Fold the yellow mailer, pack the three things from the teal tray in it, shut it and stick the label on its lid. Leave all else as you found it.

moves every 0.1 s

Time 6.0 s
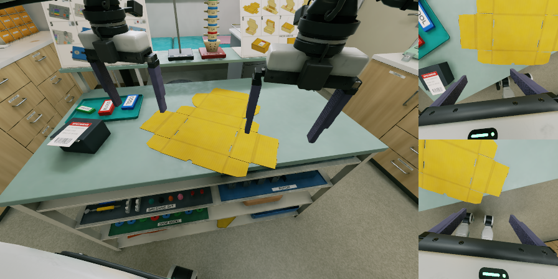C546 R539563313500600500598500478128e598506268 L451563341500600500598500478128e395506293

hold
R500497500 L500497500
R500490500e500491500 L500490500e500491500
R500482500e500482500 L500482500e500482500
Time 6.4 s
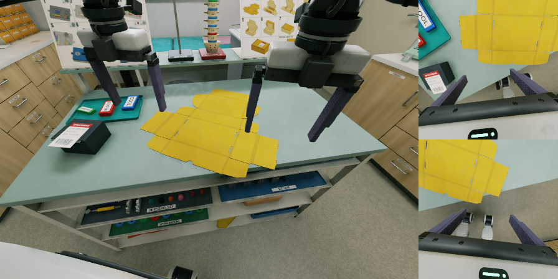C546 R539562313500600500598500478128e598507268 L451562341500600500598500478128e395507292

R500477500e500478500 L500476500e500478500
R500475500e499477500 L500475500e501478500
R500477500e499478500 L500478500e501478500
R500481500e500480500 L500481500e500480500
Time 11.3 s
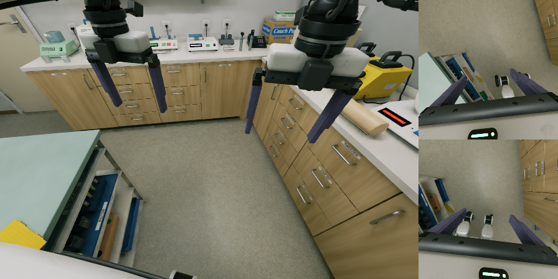C546 R539563313500600500598500478128e598506268 L451563341500600500598500478128e395506293

B490500500
B477500500
B463500500
B452500500
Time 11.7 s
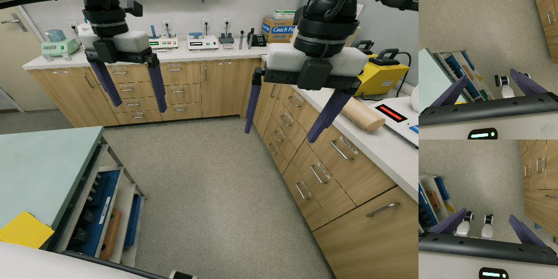C546 R539563313500600500598500478128e598506268 L451563341500600500598500478128e394506292

B445500501
B440500500
B439500500
B442500500
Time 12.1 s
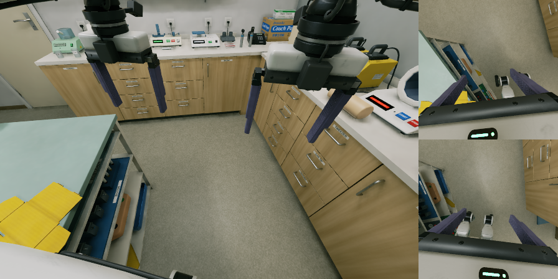C546 R539563313500600500598500478128e598506268 L451563341500600500598500478128e395506293

B448500501
B456500500
B467500500
B480500500
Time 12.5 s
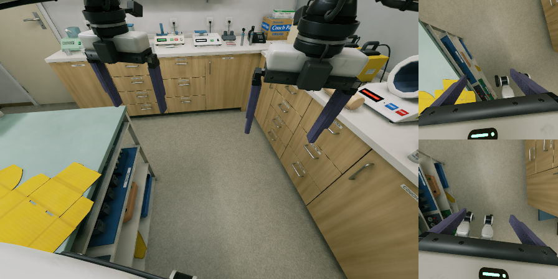C546 R539563313500600500598500478128e599506269 L451563341500600500598500478128e395506293

B493500501
B500500504
B501500511
B500500519
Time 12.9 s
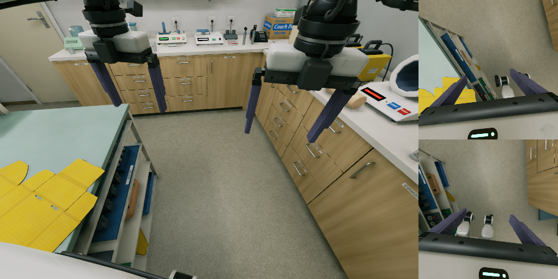C546 R539563313500600500598500478128e598506268 L451563341500600500598500478128e394506292

B500500527
R499500500 L499500500 B500500534
L499500500 B499500541
B499500547
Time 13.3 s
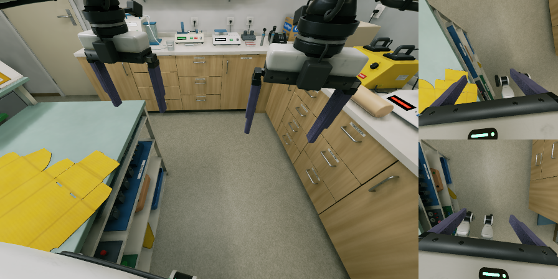C546 R539563313500600500598500478128e598506268 L451563341500600500598500478128e394506292

B500500553
B500500559
R499500501 B500500564
L499500499 B500500568
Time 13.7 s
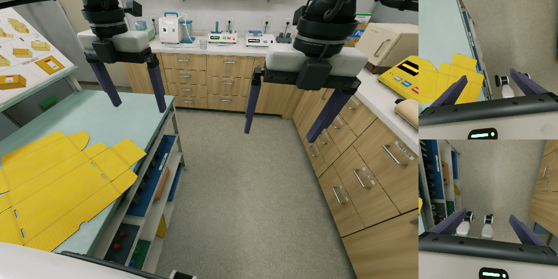C546 R538563313500600500598500478128e598506268 L451563341500600500598500478128e394506292

B500500572
B500500576
B500500578
L499500500 B500500580
